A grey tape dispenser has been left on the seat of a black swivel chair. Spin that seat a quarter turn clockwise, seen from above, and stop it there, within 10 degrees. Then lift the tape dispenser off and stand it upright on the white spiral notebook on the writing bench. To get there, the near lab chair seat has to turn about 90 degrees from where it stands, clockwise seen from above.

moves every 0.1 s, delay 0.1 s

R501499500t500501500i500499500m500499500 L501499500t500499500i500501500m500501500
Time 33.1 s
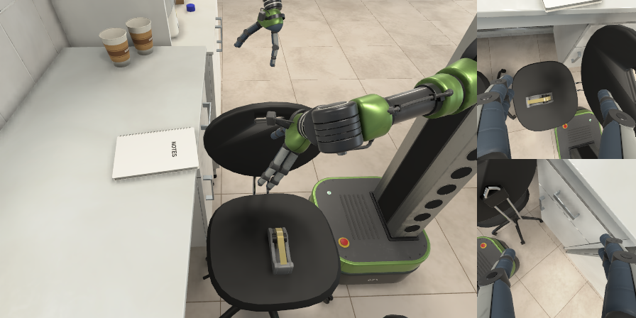C548 R512633496458585468418480554126t500425646i512574647m488574647e603570498 L517633370455588517520492598126t500575645i512426647m488426647e619573374

R504498496499501502500t500509500i500491500m500491500 L502502498501497501500t500491500i500509500m500509500
R509497489499503504500t500512500i500488500m500488500 L504506496502493502500t500488500i500512500m500512500
R516496481497505506500t500511500i500489500m500489500 L506511494503489504500t500489500i500511500m500511500
R520493475496506508500t500510499i500490499m500490499 L507513493503485505500t500489500i500511500m500511500
R524491470495506509500t500511500i500489500m500489500 L507514492503483506500t500489500i500511500m500511500
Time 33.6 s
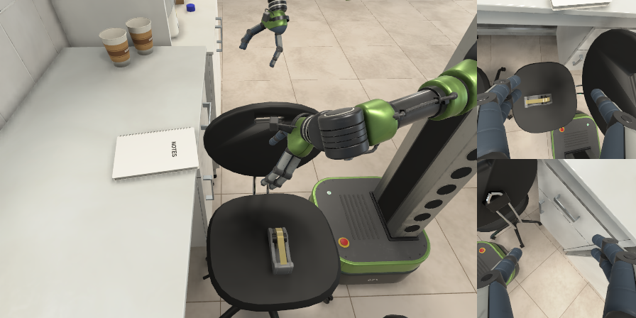C548 R515632492453582468421478558107t500437646i512561647m488561647e609572496 L518636368451586515512490599108t500563646i512438647m488438647e621573375

R527489466494507510500t500503500i500498500m500498500 L507514492503482507500t500497500i500502500m500502500
R529488464492507510500t500514501i500489501m500489501 L507515493503481507500t500486501i500510501m500510501
R530486463490506509500t500502500i500499500m500499500 L507514494502480507500t500498500i500500499m500500499
R530484464489505508500t500514500i500489500m500489500 L506513495502480506500t500488500i500510500m500510500
R530483464488503506500t500499499i500501499m500501499 L506512495501481506500t500502499i500500499m500500499
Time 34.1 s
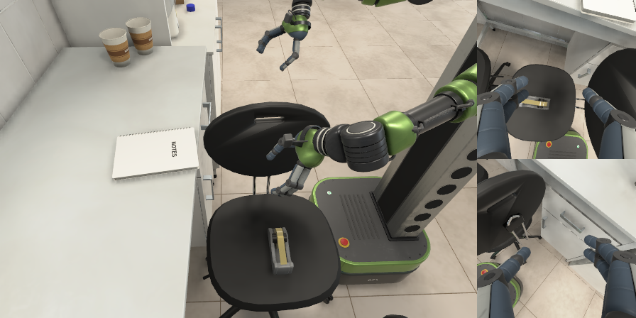C548 R527627476439571465431474568084t500450646i512551647m488551647e631574490 L521642365441581503485485598085t500551646i512448647m488448647e631574379

R529482465487501504500t500509500i500493500m500493500 L506512496501481506500t500491499i500507500m500507500
R528482466487499501500t500494499i500503499m500503499 L506511496500480507500t500505500i500498500m500498500
R527483468487498499500i500503500m500503500 L506510497499480506500t500504500
R525484470488496498500 L506509497499480506500
R522486472489496497500t500497500 L506507498498480506500
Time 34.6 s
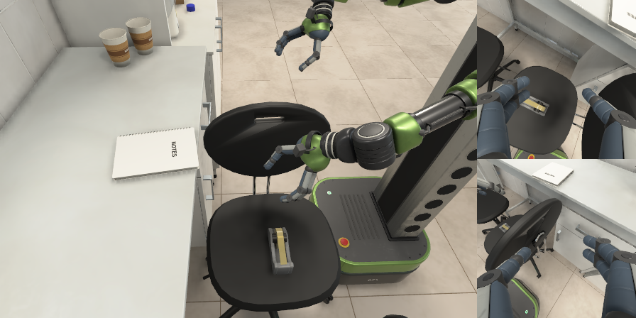C548 R539619461437562453433486572083t500450645i512550647m488550647e647572487 L523647363436575484458482589083t500551646i512450647m488450647e639574382

R519488475490495497500 L506507499498480505500
R517490479491495497500 L505506499497480505500
R514491482493496497500 L504505499497480504500
R510494487495497498500 L504503499497480504500
R506497493 L502501499497480504500
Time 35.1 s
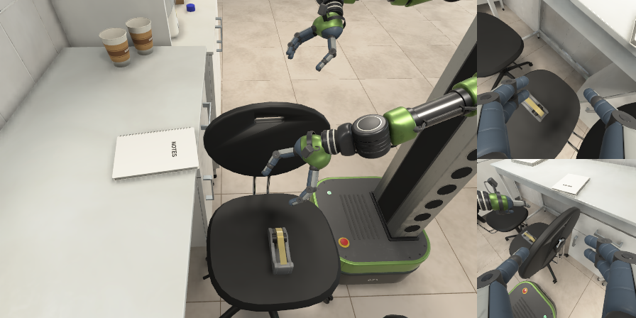C548 R547614451443558442428498569086t500448646i512551647m488551647e651571488 L524650361439570463434481573085t500552646i512450647m488450647e645573382

L504504500497482501500
L503503500498484500500
L501502500499486500500
L500500500499485501500
R501499500 L501501499499483500500
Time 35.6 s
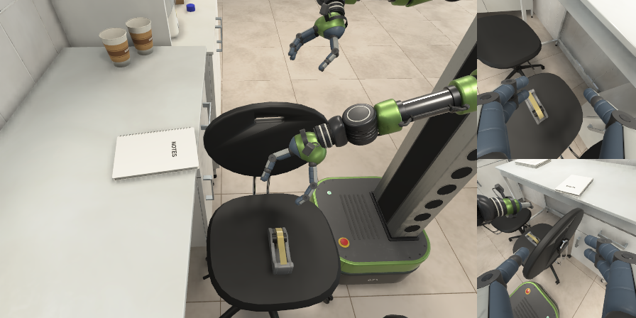C548 R548614450444557440427500568086t500448646i512551647m488551647e652571488 L525651361450567446418482554085t500552646i512449647m488449647e643573380

L502502499500481498500
L504505498501481495500
L505505498501480494500
L506505498502481493500
L506504498503481493500
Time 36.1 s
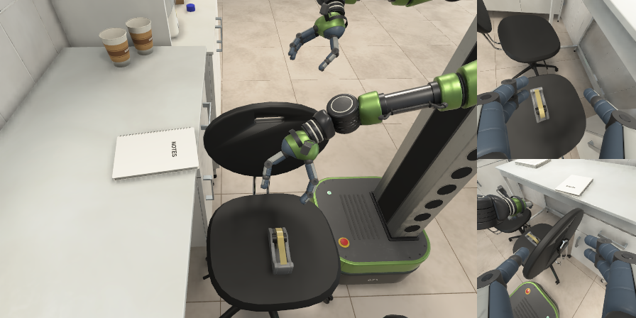C548 R548614450444557440427500568086t500448646i512551647m488551647e652571488 L527653360470569434405486529086t500552646i512449647m488449647e635574379

L506504497503482493500
L507504497503484493500
L506503497504486494500
L505502497504488494500
L505501497503490495500
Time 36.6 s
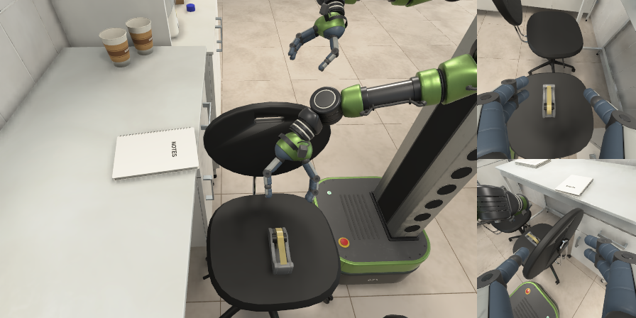C548 R548614450444557440427500568086t500448646i512551647m488551647e652571488 L530655359494575434400496504086t500552646i512449647m488449647e626574381

L504501498502493496500
L502500499501496498500
hold
hold
hold
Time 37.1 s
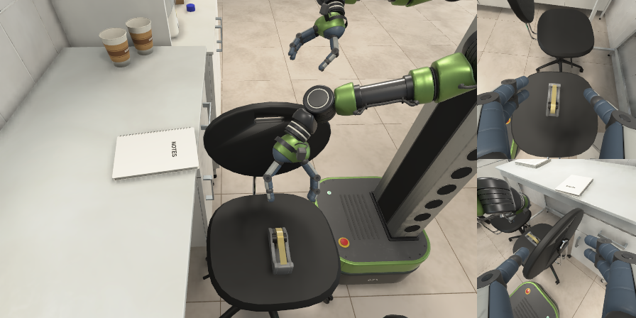C548 R548614450444557440427500568086t500448646i512551647m488551647e652571488 L531656358503576436400500495086t500552646i512449647m488449647e623573382

hold
L501499500
R502499500 L501499499
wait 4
R501502500 L501502500
R501507500e499508500 L501507500e500508500
R501514500e499515500 L501513500e501515500
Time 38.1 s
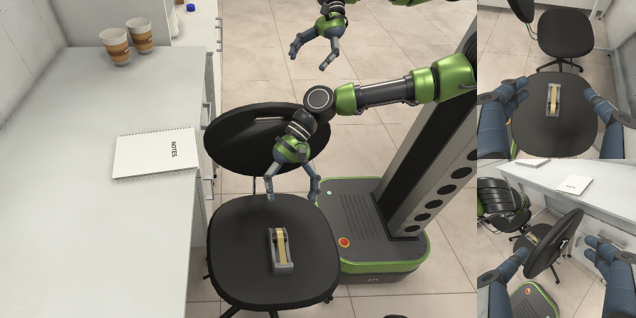C548 R548614450444557440427500568086t500448646i512551647m488551647e652571488 L531656358503576436400500495086t500552646i512449647m488449647e623573381

R501521500e499522500 L501520500e501522500
R501526500e499524500 L501526500e499524500
R501530500e499526500 L501530500e497525501
R501530500e499526500 L501530500e497525501
R501527500e499526500 L500527500e498525500
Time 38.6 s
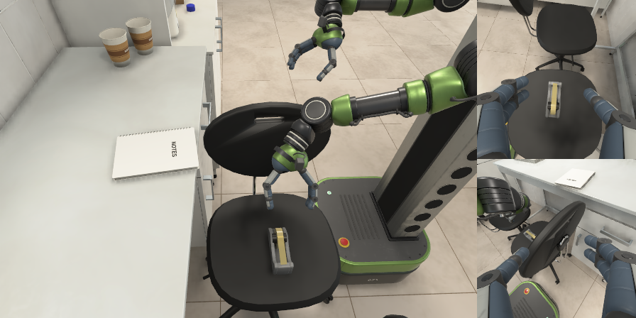C548 R548623450444557440427500568086t500448646i512551647m488551647e652580488 L531665358503576436400500495086t500552646i512449647m488449647e622582382

R501525500e499526500 L500525501e499525500
R501525500e499526500 L501525500e500526500
R501524500e500526500 L501524500e501526500
R501524500e500526500 L501524500e501526500
R501524500e499526500 L501525500e500526500
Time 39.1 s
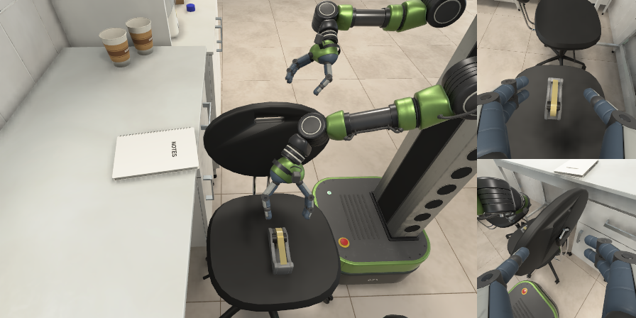C548 R548636450444557440427500568086t500448646i512551647m488551647e652591488 L531677358503576436400500495086t500552646i512449647m488449647e622593382

R501525500e499526500 L501525500e500526500
R501525500e499526500 L501525500e500526500
R501525500e499526500 L501524500e500526500
R501525500e499526500 L501525500e500526500
R501526500e499526500 L501526500e499526500
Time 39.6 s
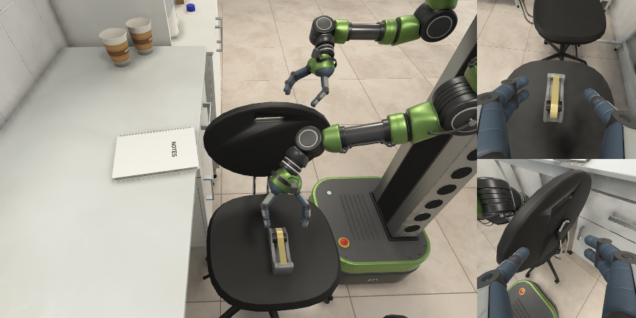C548 R548647450444557440427500568086t500448646i512551647m488551647e652603488 L531689358503576436400500495086t500552646i512449647m488449647e622605382

R501525500e499526500 L500526500e499526500
R501525500e499526500 L500525500e500526500
R501523500e500526500 L500522500e501526500
R501518500e500525500 L501518500e504526499
R501511500e500518500 L501511500e503518499
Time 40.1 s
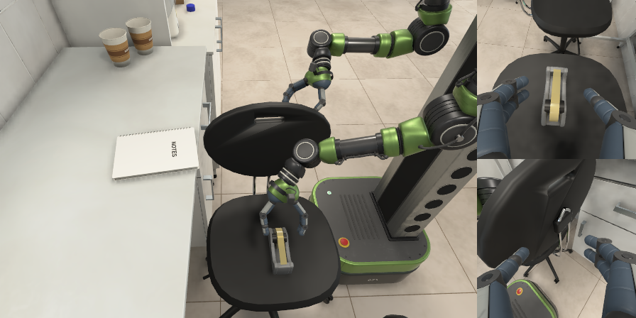C548 R548658450444557440427500568086t500448646i512551647m488551647e652614488 L531700358503576436400500495086t500552646i512449647m488449647e622616382

L501505500
hold
hold
L500512501t500496500i500504500m500504500
L500524501
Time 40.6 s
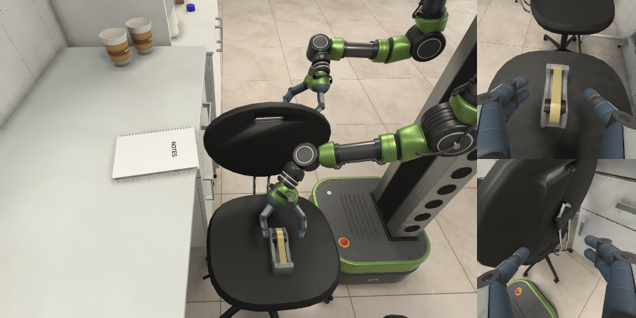C548 R548661450444557440427500568086t500448646i512551647m488551647e652619488 L531703358503576436400500495086t500552646i512449647m488449647e623621381

L500535501i500504500m500504500
L500538501t500496500i500505500m500505500
L499536501t500496500
R501500500 L500532501t500500499i500500499m500500499
L500526501t500493500i500505500m500505500
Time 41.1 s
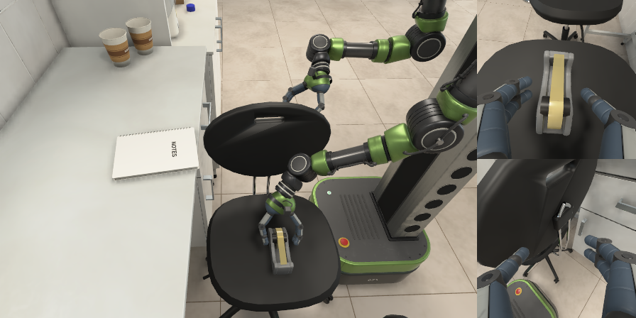C548 R548661450444557440427500568086t500448646i512551647m488551647e652619488 L531717358503576435400500495074t500546646i512455647m488455647e612619383

L501520501t500498500i500501500m500501500
Lt500493500i500506500m500506500
L501504500t500501500i500499500m500499500
Li500499500m500499500
hold
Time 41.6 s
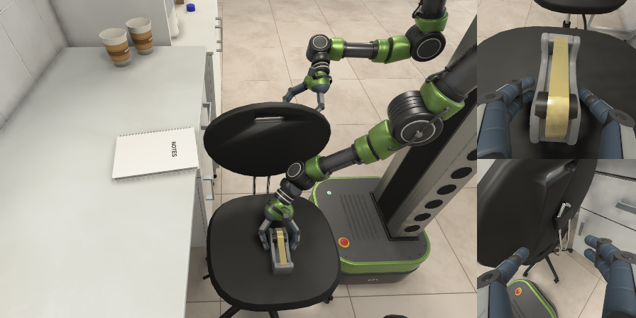C548 R548661450444557440427500568086t500448646i512551647m488551647e652619488 L531725358503576435400500495065t500541646i512459647m488459647e601616385

hold
Lt500496500i500504500m500504500
Lt500488500i500512500m500512500
Li500512500m500512500
Lt500497500i500502500m500502500
Lt500489497i500508498m500508498
